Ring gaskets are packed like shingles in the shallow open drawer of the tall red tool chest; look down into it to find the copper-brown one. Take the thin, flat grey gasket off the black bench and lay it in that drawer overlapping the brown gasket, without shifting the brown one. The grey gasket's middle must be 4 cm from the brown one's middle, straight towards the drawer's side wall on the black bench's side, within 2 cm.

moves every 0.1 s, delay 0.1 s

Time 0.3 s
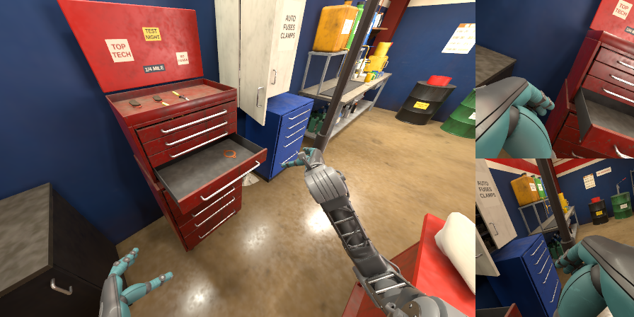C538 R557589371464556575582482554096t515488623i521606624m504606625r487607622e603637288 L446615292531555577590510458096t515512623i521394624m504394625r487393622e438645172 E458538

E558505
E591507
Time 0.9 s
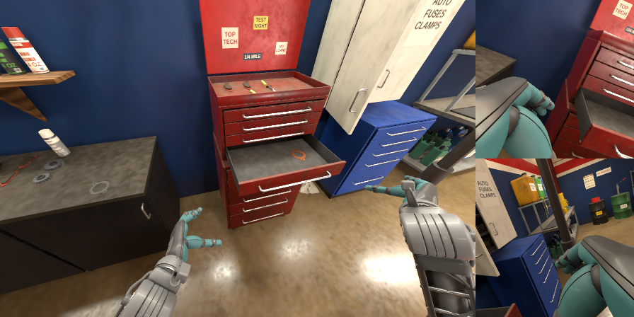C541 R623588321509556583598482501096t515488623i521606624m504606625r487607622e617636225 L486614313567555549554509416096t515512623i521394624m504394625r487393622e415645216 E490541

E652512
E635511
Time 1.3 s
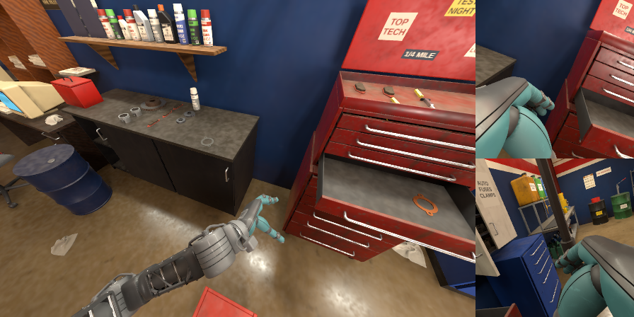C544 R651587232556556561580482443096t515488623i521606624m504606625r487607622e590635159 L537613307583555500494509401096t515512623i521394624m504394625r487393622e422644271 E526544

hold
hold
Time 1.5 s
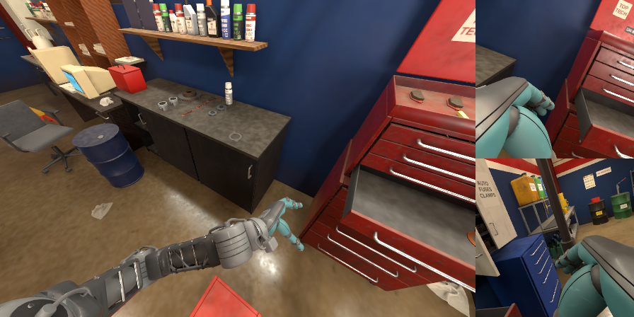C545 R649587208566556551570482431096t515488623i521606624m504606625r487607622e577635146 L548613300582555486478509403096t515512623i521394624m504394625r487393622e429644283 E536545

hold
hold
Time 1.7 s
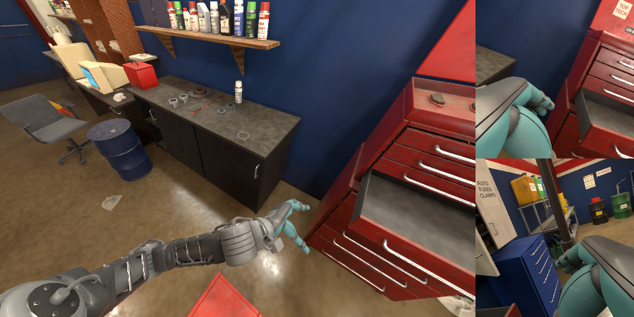C545 R648587203567556549567482428096t515488623i521606624m504606625r487607622e574635143 L550613299582555483474509404096t515512623i521394624m504394625r487393622e431644286 E538545

hold
hold
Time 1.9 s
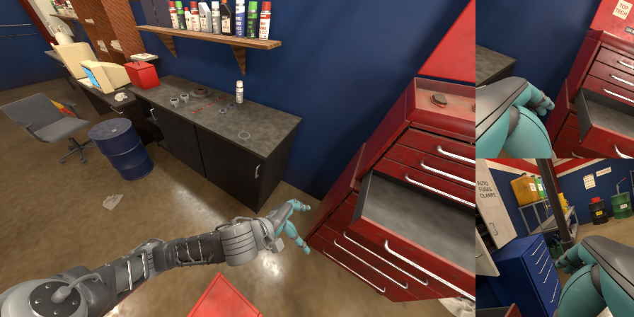C545 R648587202568556549567482428096t515488623i521606624m504606625r487607622e573635143 L551613299582555483474509404096t515512623i521394624m504394625r487393622e431644286 E538545

hold
B501500500
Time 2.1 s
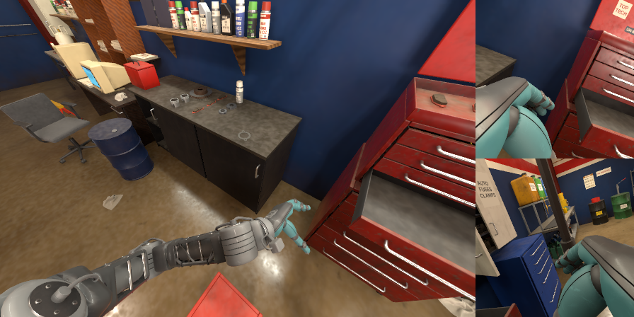C545 R648587202568556549567482428096t515488623i521606624m504606625r487607622e573635143 L551613299582555483474509404096t515512623i521394624m504394625r487393622e431644286 E538545

B507500499
B517500499
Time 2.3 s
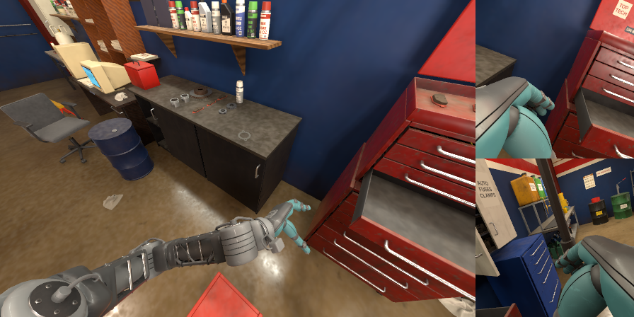C545 R648587202568556548567482428096t515488623i521606624m504606625r487607622e573635143 L551613299582555483474509404096t515512623i521394624m504394625r487393622e431643286 E538545

B528500498
B537500498
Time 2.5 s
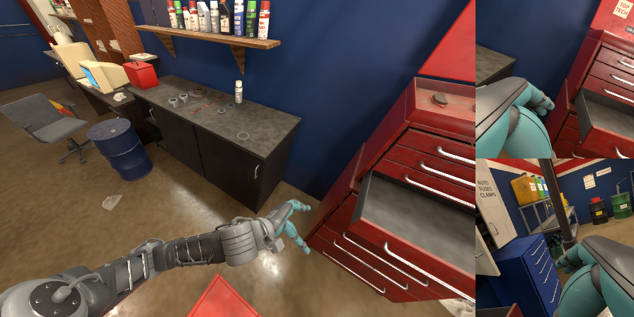C545 R648587202567556548567482428096t515488623i521606624m504606625r487607622e573635142 L551613298581555483474509404096t515512623i521394624m504394625r487393622e430643285 E538545

B546501497
B553501496
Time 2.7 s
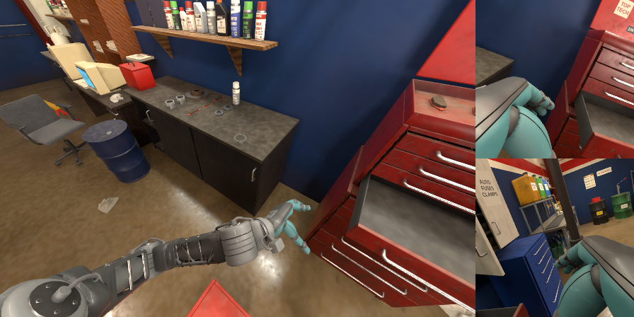C545 R648587202568556549567482428096t515488623i521606624m504606625r487607622e572635141 L551613298582555483474509404096t515512623i521394624m504394625r487393622e429643284 E538545

B559500496
B564501496
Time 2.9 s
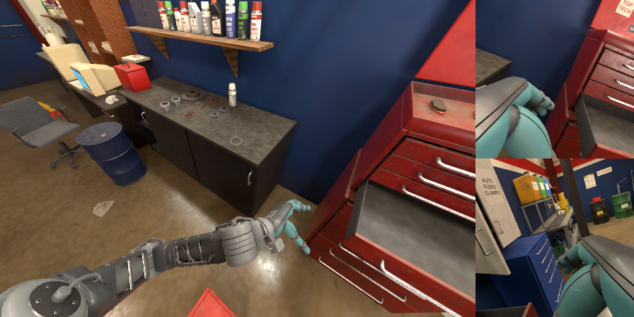C545 R648587202567556549567482428096t515488623i521606624m504606625r487607622e572635141 L551613299582555483474509404096t515512623i521394624m504394625r487393622e429644284 E538545

B568502495
B570501495
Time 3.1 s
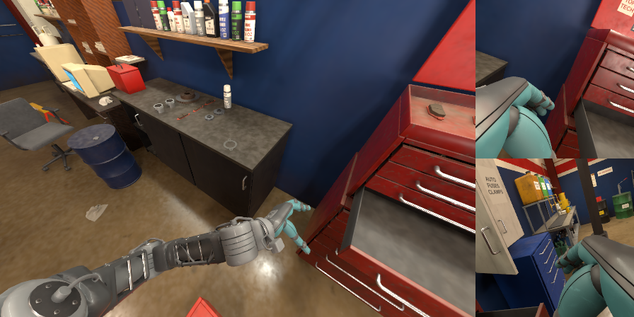C545 R648587202568556548567481428096t515488623i521606624m504606625r487607622e571635140 L551613298582555483474509404096t515512623i521394624m504394625r487393622e428643283 E538545

B570501495
B569502495
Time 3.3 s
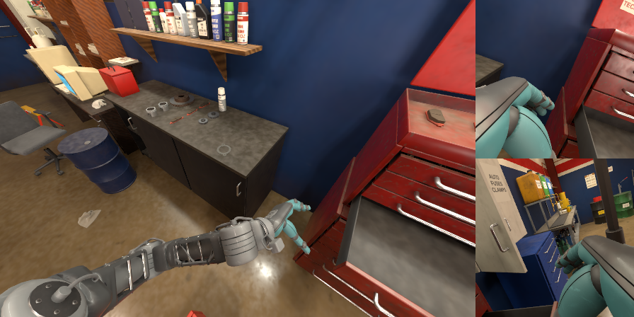C545 R648587202568555549567482428096t515488623i521606624m504606625r487607622e571635140 L551613299582555483474510404096t515512623i521394624m504394625r487393622e428644283 E538545

B566502495
B562502496
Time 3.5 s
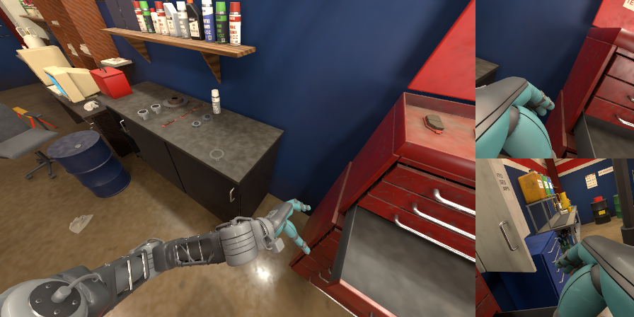C545 R648587202568556549567482428096t515488623i521606624m504606625r487607622e571635140 L551613299582555483474509404096t515512623i521394624m504394625r487393622e428644283 E538545

B557503496
B550502496
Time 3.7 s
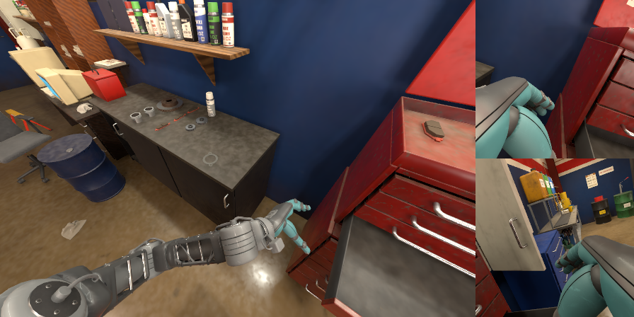C545 R648587202568555549567482428096t515488623i521606624m504606625r487607622e572635140 L551613299582555483474509404096t515512623i521394624m504394625r487393622e429644283 E538545

B542501497
B533502498
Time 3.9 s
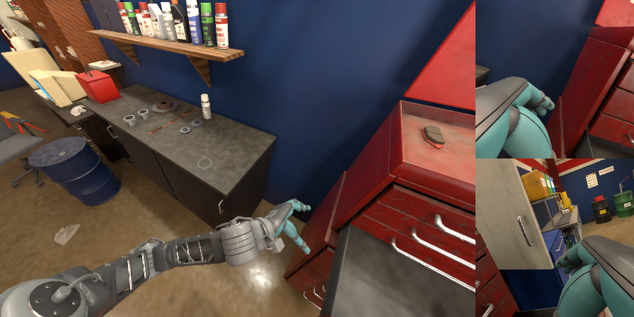C545 R648587202568555549567482428096t515488623i521606624m504606625r487607622e572635141 L551613299582555483474510404096t515512623i521394624m504394625r487393622e429644284 E538545

B524502498
B514501499
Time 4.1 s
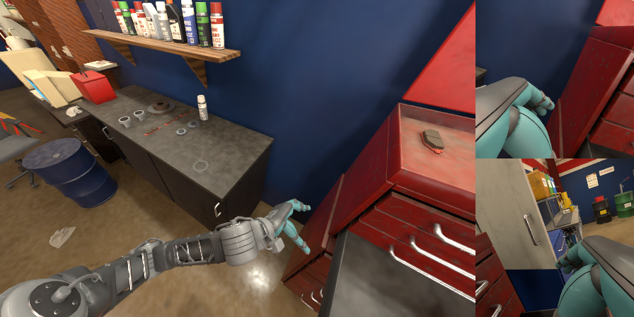C545 R648587202568555549567482428096t515488623i521606624m504606625r487607622e573635142 L551613299582555483474510404096t515512623i521394624m504394625r487393622e430644285 E538545

hold
hold
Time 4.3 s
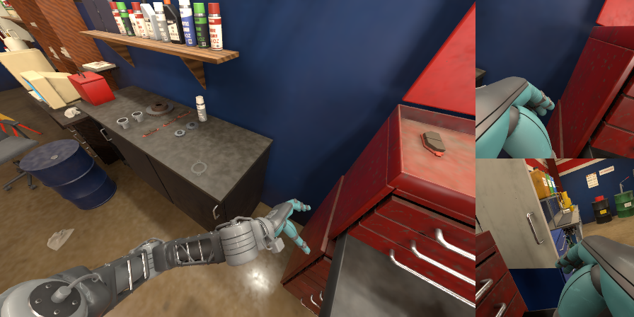C545 R648587202568555549567482428096t515488623i521606624m504606625r487607622e573635143 L551613299582555483474510404096t515512623i521394624m504394625r487393622e431644286 E538545

hold
hold
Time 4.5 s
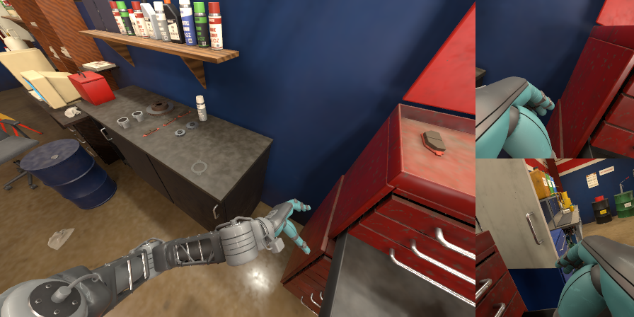C545 R648587202568556548567482428096t515488623i521606624m504606625r487607622e574635143 L551613299581555483474509404096t515512623i521394624m504394625r487393622e431643286 E538545

hold
hold
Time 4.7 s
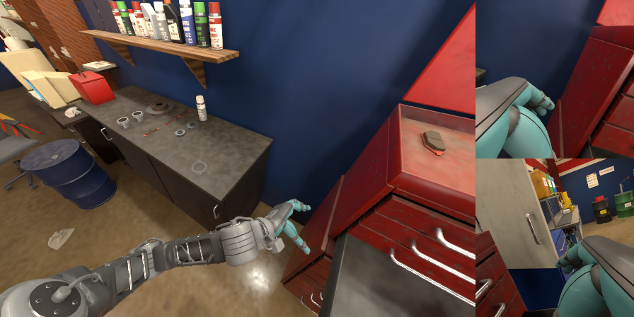C545 R648587202568556549567482428096t515488623i521606624m504606625r487607622e573635143 L551613299582555483474509404096t515512623i521394624m504394625r487393622e431644286 E538545

hold
hold
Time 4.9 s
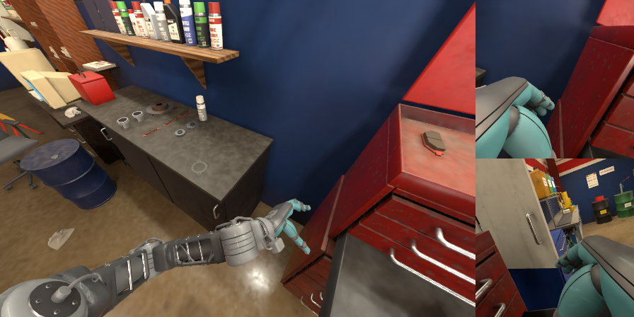C545 R648587202568556548567482428096t515488623i521606624m504606625r487607622e573635143 L551613299582555483474509404096t515512623i521394624m504394625r487393622e431643286 E538545

Li498500500m500513500r500505501
Li496500500m500539491r500528499
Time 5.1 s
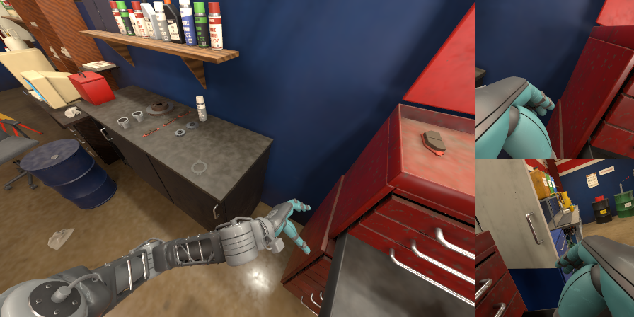C545 R648587202568556549567482428096t515488623i521606624m504606625r487607622e573635143 L551613299582555483474509404096t515512623i521394624m504394625r487393622e431644286 E538545

Li495500500m501556468r501560478
Lm502546454r502558452
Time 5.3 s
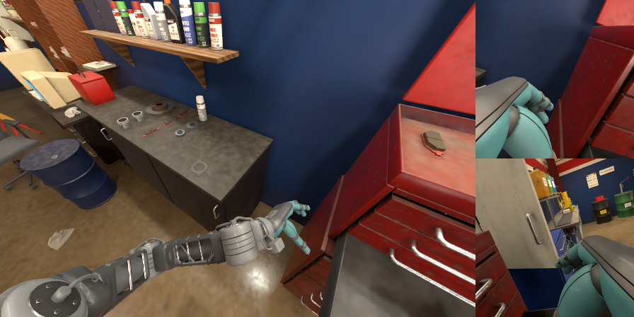C545 R648587202568556548567482428096t515488623i521606624m504606625r487607622e573635143 L551613299582555483474509404088t515512623i518395624m504422621r487413622e431644286 E538545

Li498500500m502522460r505533448
Lr502508471
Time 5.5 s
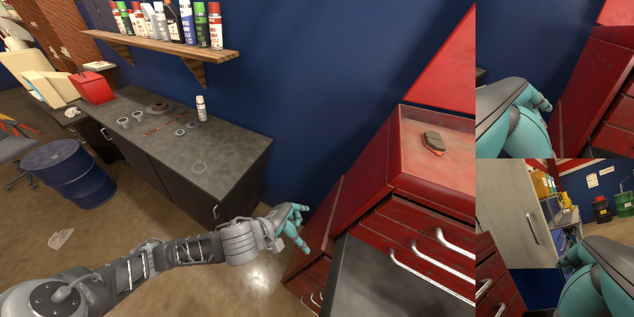C545 R648587202568556548567482428096t515488623i521606624m504606625r487607622e573635143 L551613299582555483474509404072t515512623i516396624m505454587r490458587e431644286 E538545

Lr500501491
Lr500500496
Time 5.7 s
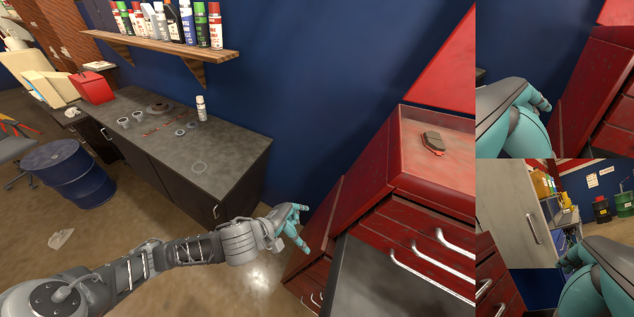C545 R648587202568556549567482428096t515488623i521606624m504606625r487607622e573635143 L551613299582555483474509404072t515512623i516395624m506456575r490460570e431644286 E538545

L497501503500499500500t500495501i500504501
L491503510500496500500
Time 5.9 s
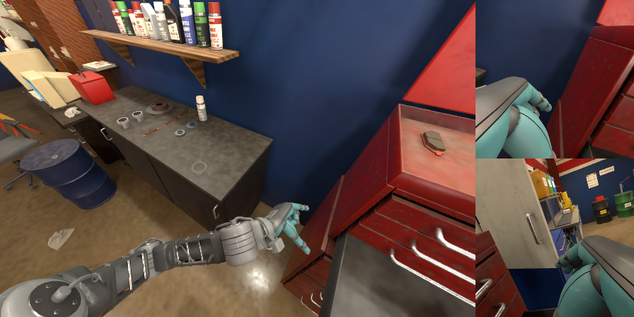C545 R648587202568556548567482428096t515488623i521606624m504606625r487607622e573635143 L551613299582555483474509404072t515512623i515395624m506456574r490460568e431644286 E538545

L483506517500492500500t500493501i500505501
L476509524499489500500t500493502i500508502
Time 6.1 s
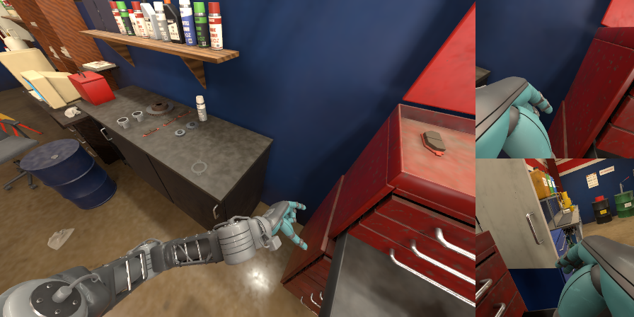C545 R648587202568556549567482428096t515488623i521606624m504606625r487607622e573635143 L548614301582555486478509403065t515508624i516399625m506456574r490460566e429644286 E538545

L471512530499487500500t500497500i500504500e474500493
L467512535499485500500t500493501i500508501m500500499r500500499e472499492
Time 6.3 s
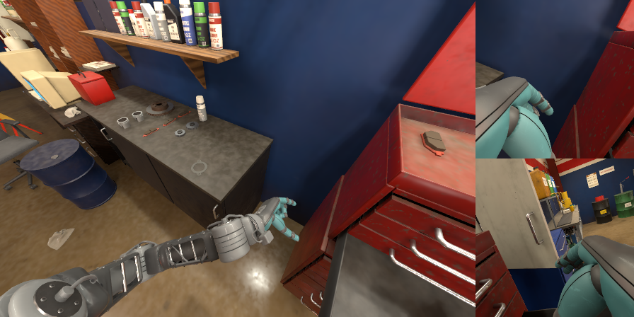C545 R648587202568556549567482428096t515488623i521606624m504606625r487607622e573635143 L543616307583555493486508401059t515504625i516403626m506456574r490460566e425644284 E538545

L464513538499484500500t500486501i500513501m500500497r500500497e473499490
L463514539499483500500t500502499i500497499m499500500r500499500e475499488
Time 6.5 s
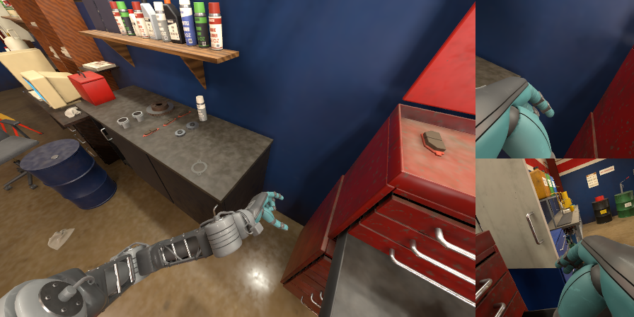C545 R648587202567556549567482428096t515488623i521606624m504606625r487607622e573635143 L536619315583555502497508400053t515500625i516407626m506456574r490460566e419644282 E538545

L463514540499482500500m500500501r500500501e478499488
L463514541499482500500e482499489
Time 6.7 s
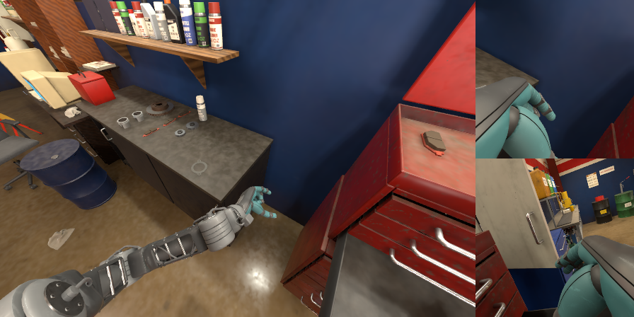C545 R648587202567556549567482428096t515488623i521606624m504606625r487607622e573635143 L528622324583555512509507401050t515498625i516408626m506456573r490460565e413644280 E538545

L463515540499482500500e485500489
L463514539499483500500e488500490
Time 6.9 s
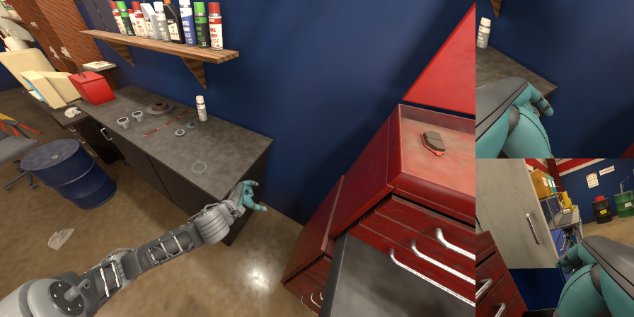C545 R648587202567556549567482428096t515488623i521606624m504606625r487607622e573635143 L520625333580555521522506403058t515503624i516403625m506456574r490460566e409643278 E538545

L462514539499482500500e491500491
L462514539499482500500e494500492
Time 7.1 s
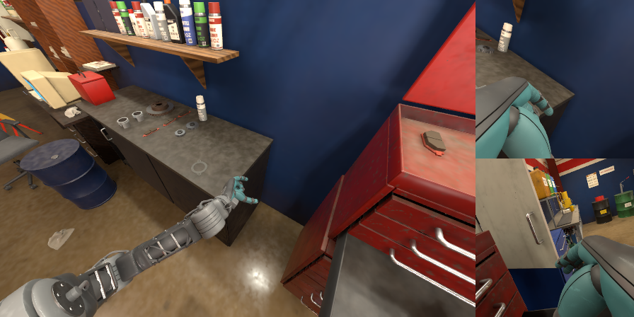C545 R648587202567556549567482428096t515488623i521606624m504606625r487607622e573635143 L512628342577556531534505406059t515503624i516403625m506456574r490460566e406643276 E538545

L461514538499482500500e496501492
L460514537499482500500e498501493
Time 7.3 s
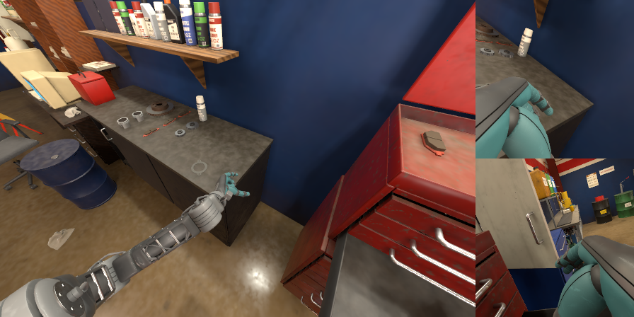C545 R648587202568556549567482428096t515488623i521606624m504606625r487607622e573635143 L503631351573556540546504411059t515504624i516403625m506456574r490460566e405643274 E538545

L459515536499482500500e499502495
L459515535499482500500e501502496
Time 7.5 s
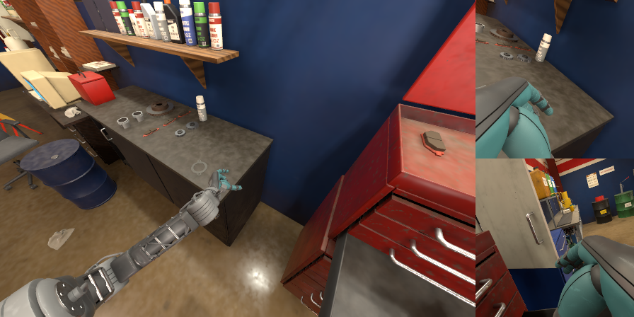C545 R648587202568556549567482428096t515488623i521606624m504606625r487607622e573635143 L494634359567556549557503418059t515504624i516403625m506456574r490460566e404643272 E538545

L458515534499482500500e503502498
L457514533499481500500e504501500
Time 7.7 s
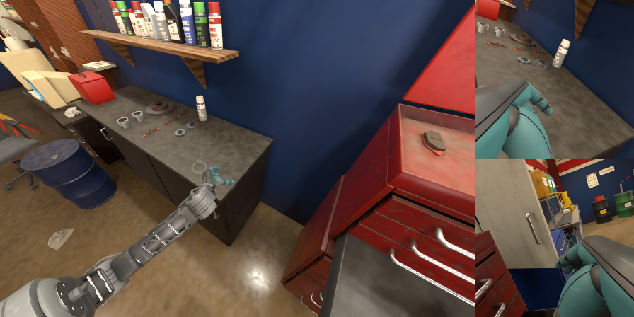C545 R648587202567556549567482428096t515488623i521606624m504606625r487607622e573635143 L485637367560557556567502426059t515504624i516403625m506456574r490460566e404643272 E538545

L457514533499481500500e506502502
L457514533499482500500e508501504
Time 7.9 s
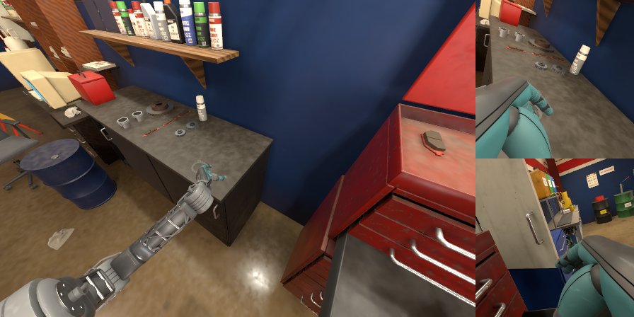C545 R648587202568556549567482428096t515488623i521606624m504606625r487607622e573635143 L476641374552557564577501436059t515504624i516403625m506456574r490460566e404644271 E538545

L457515533498482500500e509501507
L457515533499482500500e510500511
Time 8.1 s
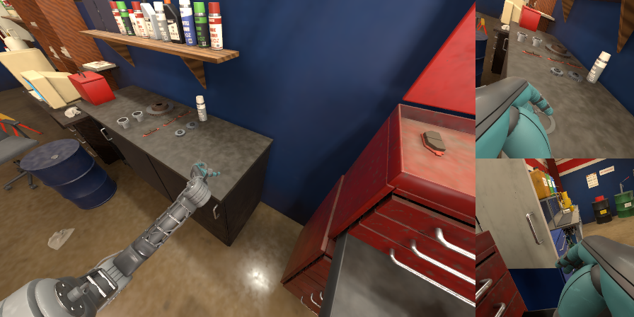C545 R648587202568556549567482428096t515488623i521606624m504606625r487607622e573635143 L466644381544558569584501446059t515504624i516403625m506456574r490460566e406644272 E538545

L459517534499482500500e511500514
L461521535498483501500e514498517
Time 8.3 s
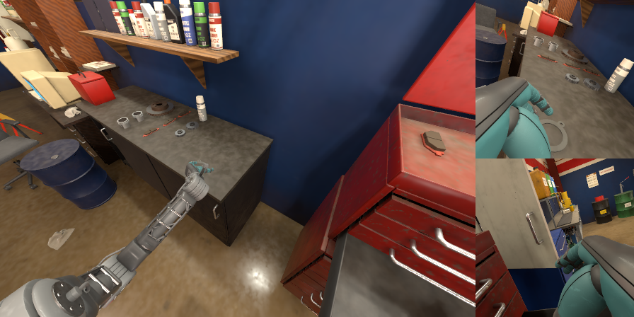C545 R648587202568556549567482428096t515488623i521606624m504606625r487607622e573635143 L457647389534558574591500458059t515504624i516403625m506456574r490460566e408644274 E538545

L465524536497484501500e516497520
L472528535497487501500e517495521
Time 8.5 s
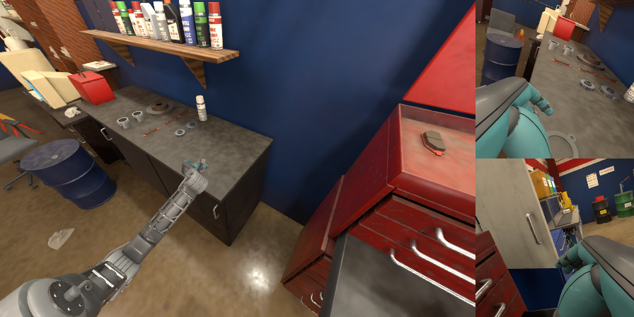C545 R648587202568556548567482428096t515488623i521606624m504606625r487607622e573635143 L449652396525560576595500469059t515504624i516403625m506456574r490460566e410644278 E538545

L480530531497491501500e517495521
L492531525497495500500e516495518
